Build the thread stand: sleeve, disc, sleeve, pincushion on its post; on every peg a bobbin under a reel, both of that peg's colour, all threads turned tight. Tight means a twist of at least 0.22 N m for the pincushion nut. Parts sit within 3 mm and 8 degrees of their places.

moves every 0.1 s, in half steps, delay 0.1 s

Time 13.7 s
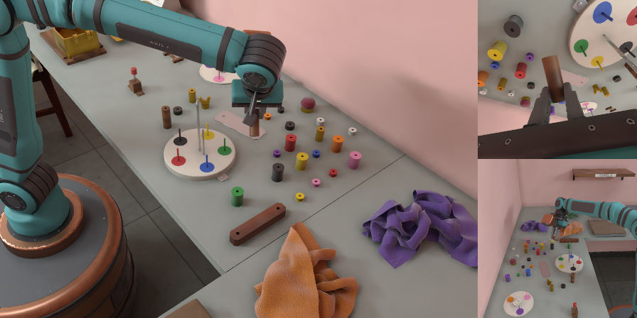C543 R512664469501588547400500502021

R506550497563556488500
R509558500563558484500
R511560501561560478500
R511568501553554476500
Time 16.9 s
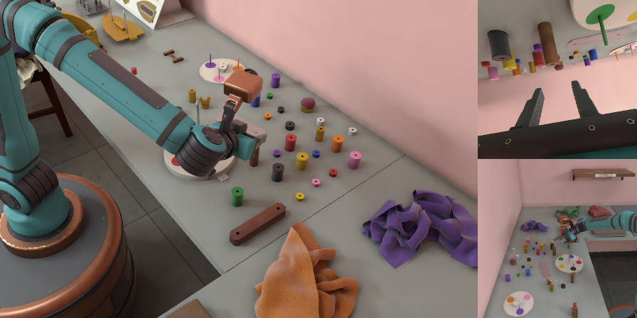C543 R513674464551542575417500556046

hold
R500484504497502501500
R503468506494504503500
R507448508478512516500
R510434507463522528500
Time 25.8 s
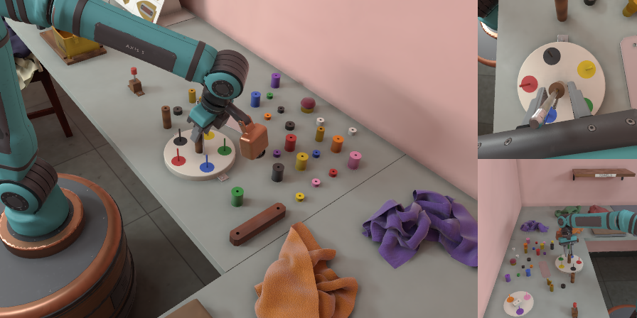C543 R478683472470593522559500581044

R498484499
R498466499
R498432499
R497396501500502500496
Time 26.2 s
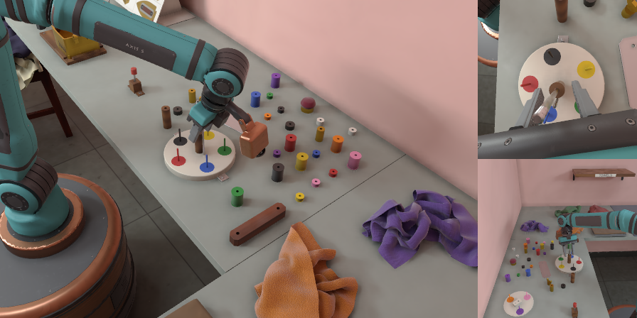C543 R478682472470593522559500581046

R498366504
R503352511499504497500
R517366527497510496500
R531390548496518495500
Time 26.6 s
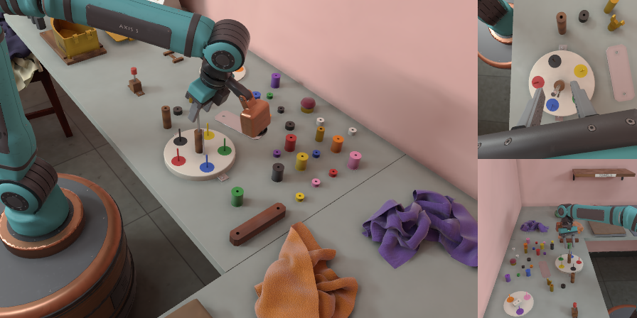C543 R478663473470593522560500580042

R553434580495530493500
R572472604491542491500
R585512622488552489500
R591540627486558488500
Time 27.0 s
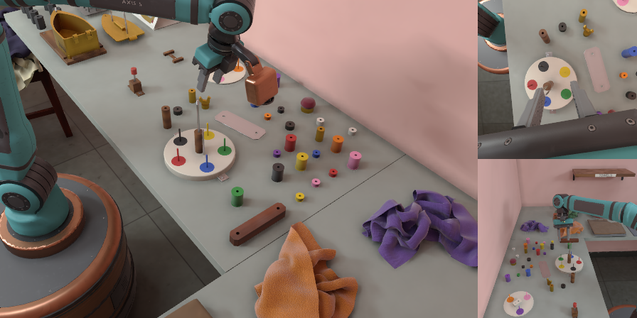C543 R486650483477595522571500571042

R592560630484562487500
R590570629481564488500
R589578626481564490500
R589580624481564490500
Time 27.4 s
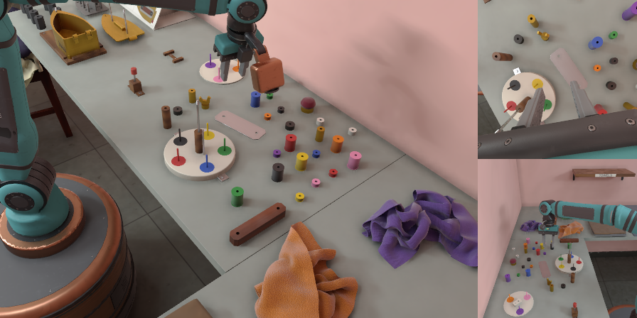C543 R501658503489598519590501544042

R588584621481562492500
R584586619480562494500
R579592616481558497500
R574598609483554498500
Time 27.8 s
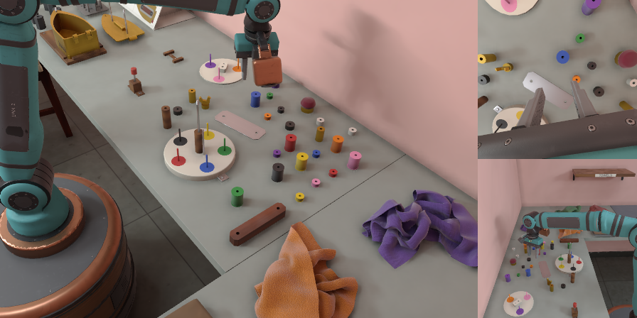C543 R515671522498600509599501510042

R561596591487540500500
R547590570491528500500
R529572544
R514552525
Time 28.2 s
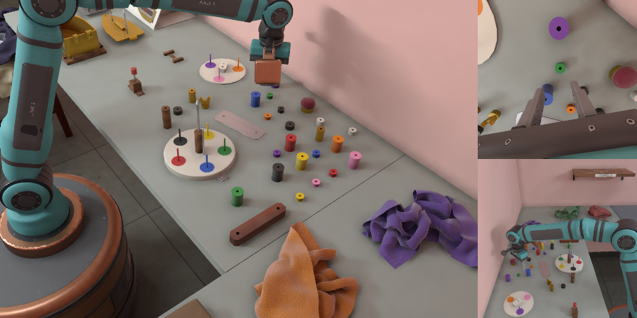C543 R526687538500600500599500485042

R503528511
R500514504
hold
hold
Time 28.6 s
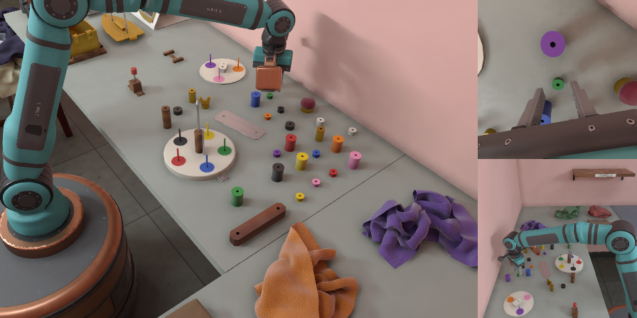C543 R528694541500600500598500482042

hold
hold
R498504499
R498510499
R498520499
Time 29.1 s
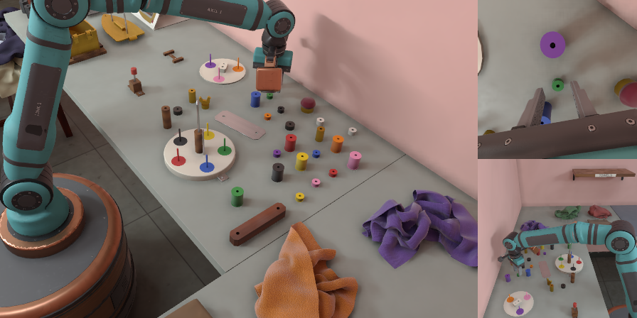C543 R528695541500600500598500482042

R498526499
R498524499
R500518500
R497510501
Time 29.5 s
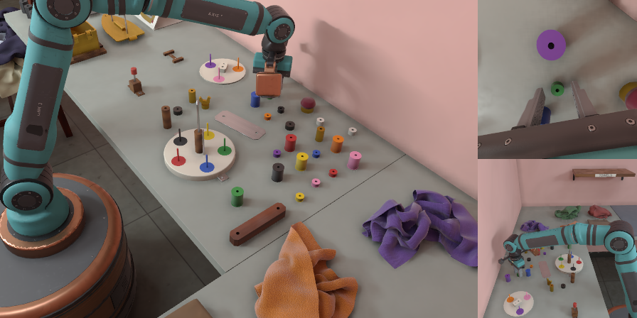C543 R528699541500600500598500482042

R497504501500500500460
R497500501500500500460
R497500501500500500468
hold
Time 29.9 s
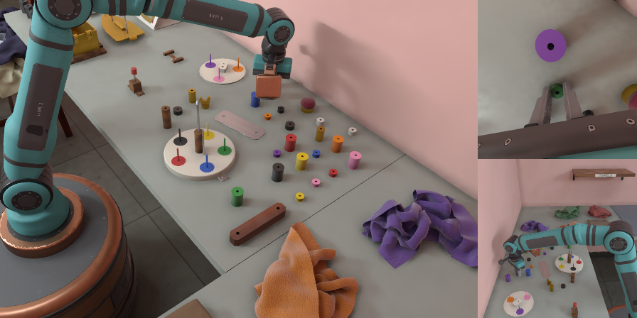C543 R528700541500600500598500482019

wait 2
R498496499
R498484499
R496466498
R492432489500492500500
R484404475501478498500
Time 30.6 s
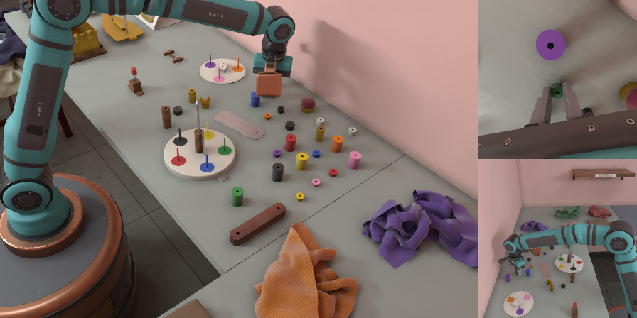C543 R528698541499600500598501483019

R472390447501456498500
R455394418500438500500
R442412390498422499500
R432436371498414499500
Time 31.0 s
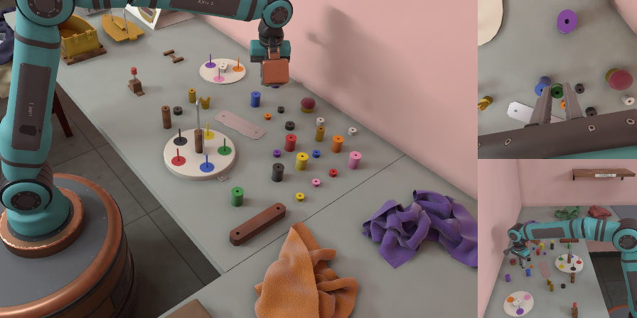C543 R524682532500600501600500507019

R427460360498410499500
R424478353498410499500
R422492352498408499500
R422500352498408499500
